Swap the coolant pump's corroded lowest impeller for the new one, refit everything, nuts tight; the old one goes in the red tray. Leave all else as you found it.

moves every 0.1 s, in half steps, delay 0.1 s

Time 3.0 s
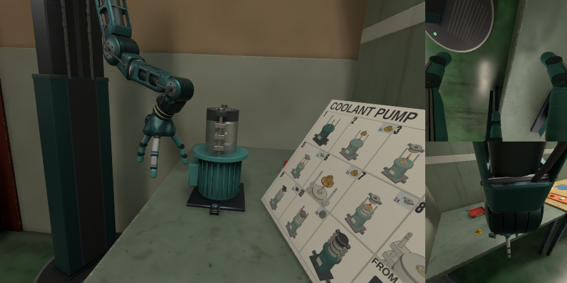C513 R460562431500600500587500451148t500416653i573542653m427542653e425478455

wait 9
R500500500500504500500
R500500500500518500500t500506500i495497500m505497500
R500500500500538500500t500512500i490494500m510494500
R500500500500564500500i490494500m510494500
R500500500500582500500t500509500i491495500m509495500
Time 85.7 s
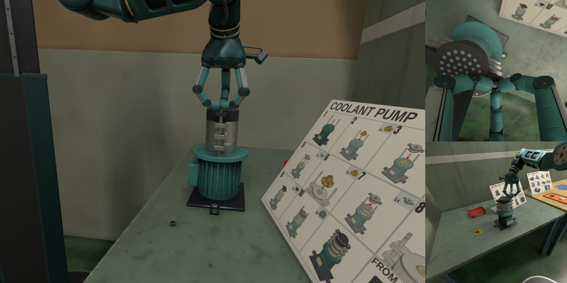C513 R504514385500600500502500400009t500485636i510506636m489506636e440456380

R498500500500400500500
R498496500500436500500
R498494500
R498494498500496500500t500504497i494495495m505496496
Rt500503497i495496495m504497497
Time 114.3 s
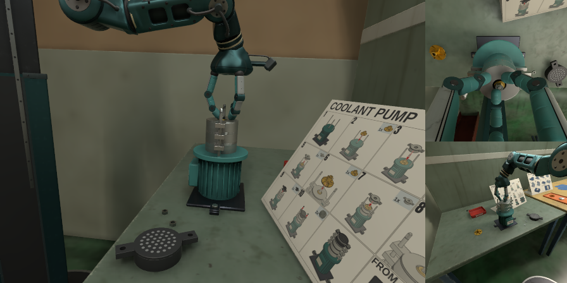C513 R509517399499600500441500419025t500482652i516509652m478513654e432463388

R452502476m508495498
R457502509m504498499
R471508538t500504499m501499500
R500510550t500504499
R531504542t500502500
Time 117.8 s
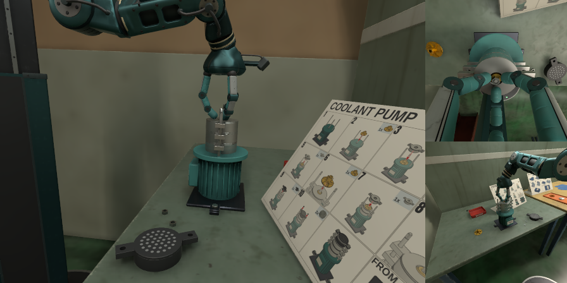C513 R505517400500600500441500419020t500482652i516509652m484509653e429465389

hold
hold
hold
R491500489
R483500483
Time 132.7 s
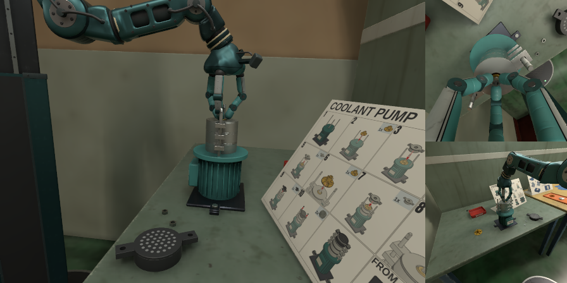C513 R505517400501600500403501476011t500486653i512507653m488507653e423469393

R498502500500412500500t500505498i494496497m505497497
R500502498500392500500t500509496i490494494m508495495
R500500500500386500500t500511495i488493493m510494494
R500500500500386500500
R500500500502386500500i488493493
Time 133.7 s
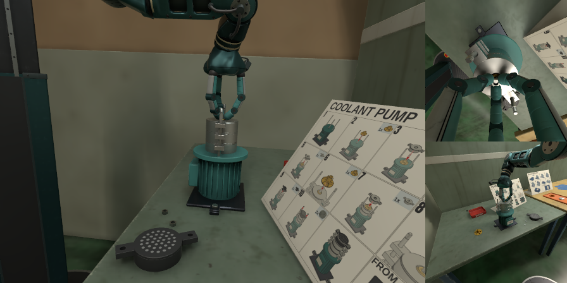C513 R506517400502600500551499414008t500487652i511506653m490506652e449446388

R498492502500474498500
R498494500
Rt500506498i492494495m506496497
Ri492494495
Rt500506497i492494495
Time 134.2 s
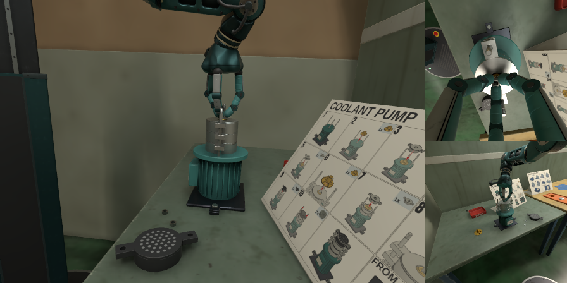C513 R505516400504600501567498426009t500486653i511506653m490506652e450444389

Ri492494495
hold
R500492500500508500500
R500482500500524502500
R500470500500544504500
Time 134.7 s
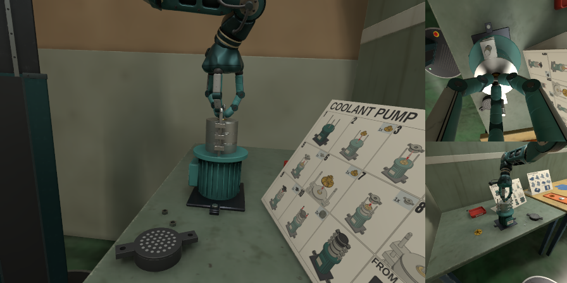C513 R505515400504600500564498423009t500486652i511506653m489506652e449446388

R500456500500564504500i492494495m506495496
R494454494500576504500t500507497i492494495m507495496
R481464483502578504500t500508496i491493494m508494495
R465480467502582502500t500509496i489492494m509494495
R448492452500590500500i489492493m509494494
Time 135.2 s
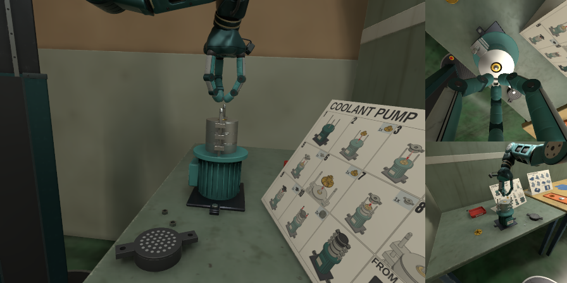C513 R503505398500600500508500400008t500487652i510506653m490506652e437459385

R437500441500598500500i489492494m509494495
R431506437500602500500i489492493m509494494
R431522437500602500500i489492493m509494495
R437546443500596500500i489492493m509494495
R448576454500580500500i489492493m509494495
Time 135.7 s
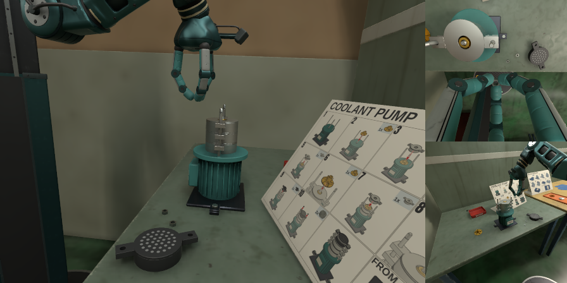C513 R486508382500600500428501431008t500487652i510506653m490506652e411475384

R459602467500560500500i489492493m509494495
R470620476498542500500i489492493m509494495
R481626483498530500500i489492493m509494495
R485628489498522500500i489492493m509494495
R485628491498520500500i490492493m509494495
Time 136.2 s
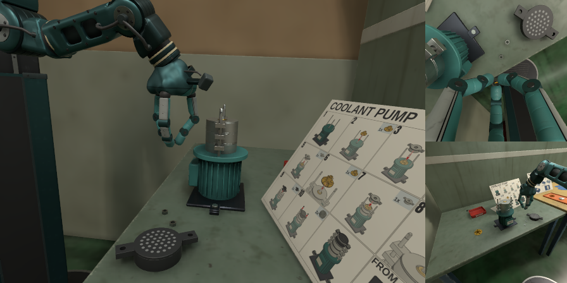C513 R478536375500600501405500470008t500487652i510506652m490506652e397479387

R485622493498518500500t500509495i490492493m509493495
R488608495500514500500i490492493m509493495
R492584497500510498500i490492494m509493495
R496558496t500509496i490491494m509493495
R498532498498502500500i490491494m509493495
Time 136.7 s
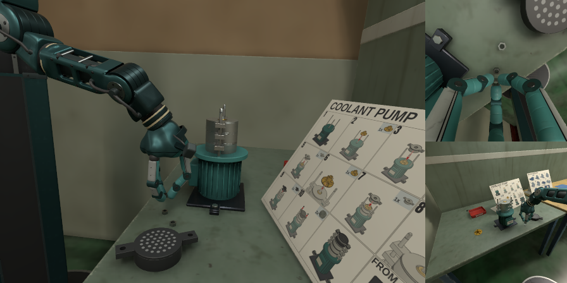C513 R475563374500600501401500483008t500487652i511506652m490506652e400478386

R500514500t500508497i491492495m507494496
Rt500507497i493493496m505495497
R500500500i493493496m505495497
Ri492493495m505495497
R500504500i492493495m505495497
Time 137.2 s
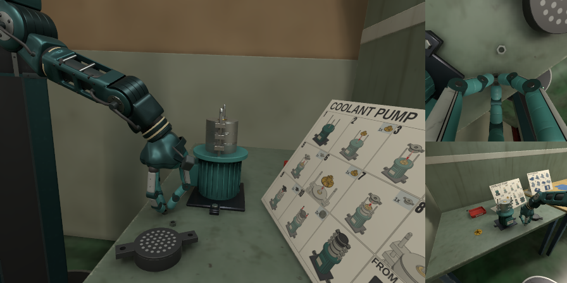C513 R475566374500600500401500483009t500487652i511506653m490506652e401478386

R500512500i492493495m505495497
R500514500i492493495m506495497
Ri492493495m506495497
R500502500i492493495m506495496
Ri493493495m506495496
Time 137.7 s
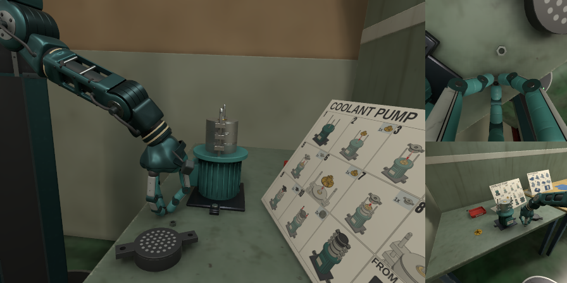C513 R475568374500600500401500483009t500487652i511506653m489506653e402477385

Ri493493495m506495496
Rt500504499i496496498m503498499
Rt500501500i500500501m500500501
Rt500499500i501500500m499501500
Rt500498500i501501500m499501500
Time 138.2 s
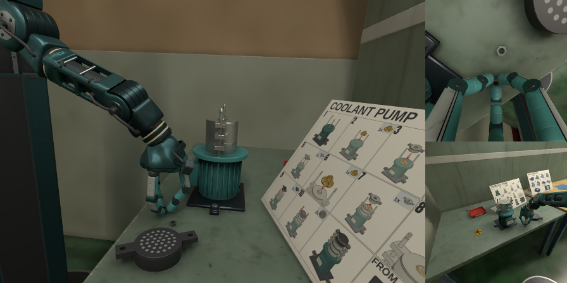C513 R475568374500600500401500483011t500486653i512507653m489507653e402477385

Rt500497499i502501499m498501499
Rt500497500i502501500m497501500
Rt500495500i505503500m495503500
Rt500497500
hold
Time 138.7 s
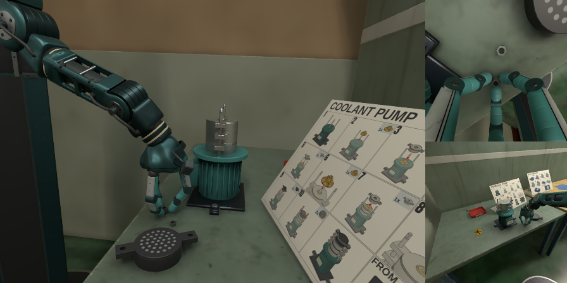C513 R475568374500600500401500483019t500481653i515509653m485509653e402477385

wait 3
Ri500500499
R500498500
R500492500
R500484500
R500474500500500498500
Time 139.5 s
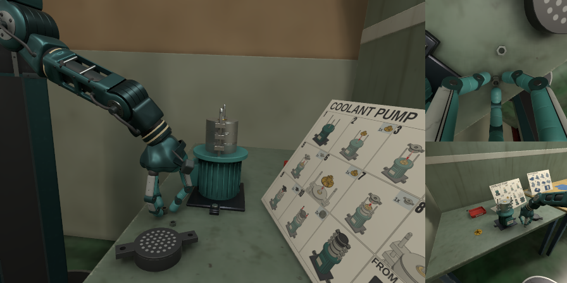C513 R475567374500600500401500483023t500480652i517510652m483510653e401478386

R500466500
R500466500
R500474500
R500484500
hold
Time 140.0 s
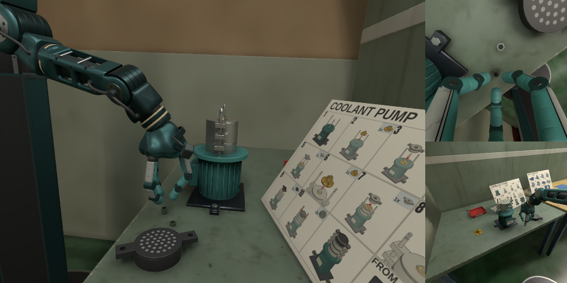C513 R475559374501600500401501483023t500480652i517510652m483510653e397479387

hold
R500500500
hold
R500490500t500494500i505503500m495503500
R502472500t500489500i510506500m490506500
R504448502500498500500t500484500i514508500m486508500
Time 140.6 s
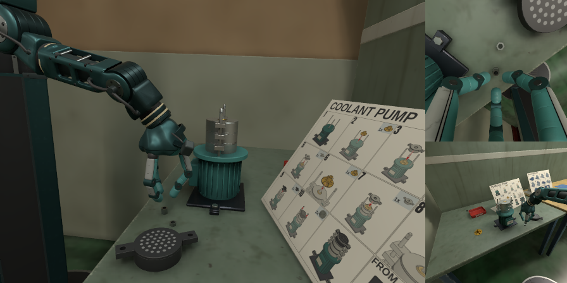C513 R475557374501600500401501483028t500478653i519511652m481511653e396479387

R504422504500496500500t500482500i516509500m484509500
R506400504500496502500t500482500i516509500m484509500
R506384504500496502500t500482500i516509500m484510500
R508378505500494502500i512507500
R508376505500494502500i507504500
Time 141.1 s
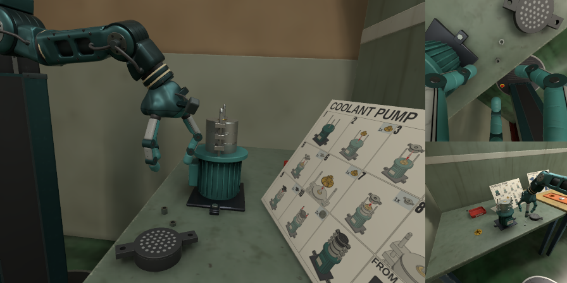C513 R476533375501600500402501480080t500451653i541524652m459524653e395479387

R515380509500490502500
R524386518500484502500
R541406533500472502500
R558430550500458502500
R573460562500448502500
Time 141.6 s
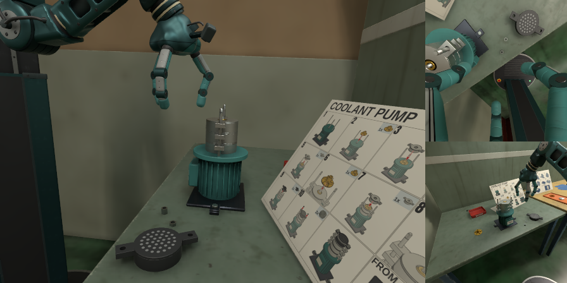C513 R483505380500600499407500464089t500447653i546526652m454526653e410475386

R586482571502440500500
R582498572502442500500
R569506563502450500500
R550514548502462498500
R533516532502476498500
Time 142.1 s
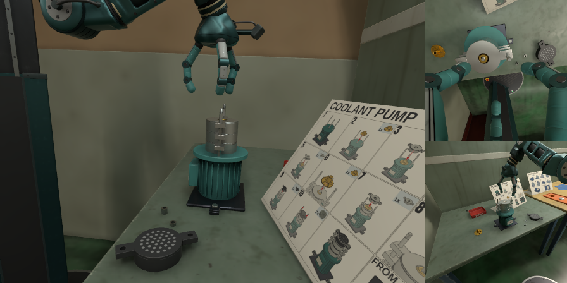C513 R502503397499600500434499425089t500447653i546526652m454526653e430465388

R515514517500488498500
hold
hold
R500502500502500500500
R500502500
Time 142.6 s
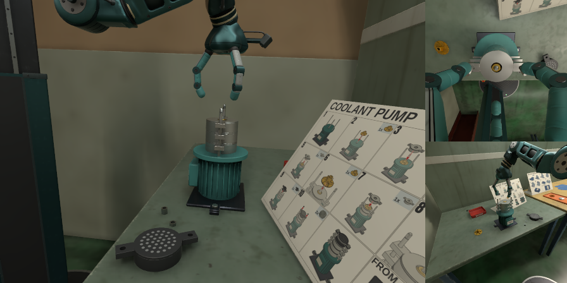C513 R506505400500600500441500419089t500447653i546526652m454526653e431464389

hold
R500508498
R500522500
R498538500
R498554500
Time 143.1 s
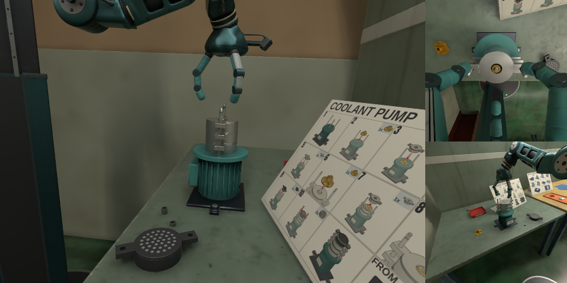C513 R506508400500600500441500419089t500447653i546526652m454526653e430464389

R500560498
R500554498
R500542498
R500532500
R500520500
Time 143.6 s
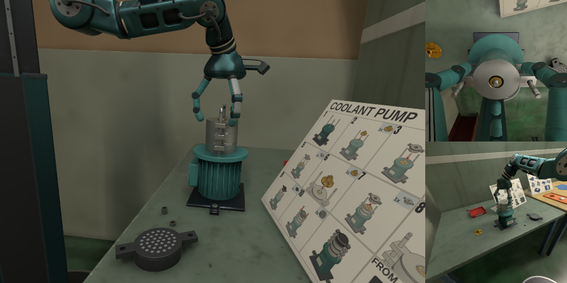C513 R505521400500600500441500419089t500447653i546526652m454526653e429465389

hold
hold
R500500500
hold
Rt500505500i496497500m504498500
hold
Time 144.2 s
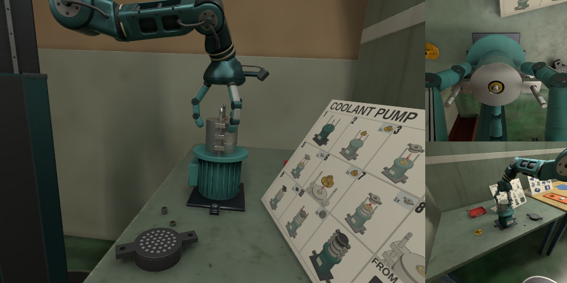C513 R505523400500600500441500419088t500448653i545526652m455526653e429465389

Rt500505500m504498500
Rt500505500i496498500m504497500
Rt500505500i496498500m504497500
Rt500505500i496498500m505497500
Rt500501500i499500500m501500500
Rt500507499i492495499m508495498
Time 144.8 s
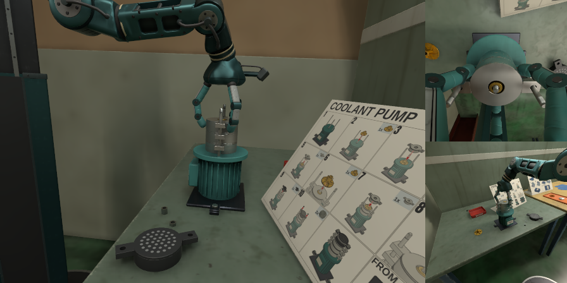C513 R505523400500600500441500419074t500455653i539523652m461523652e429465389

Rt500514497i483490496m517490496
Rt500519495i477487493m523487493
R500490500i478487494
R500472500
R500450500t500517496
R500436500
R498430498
R498432494500502500500
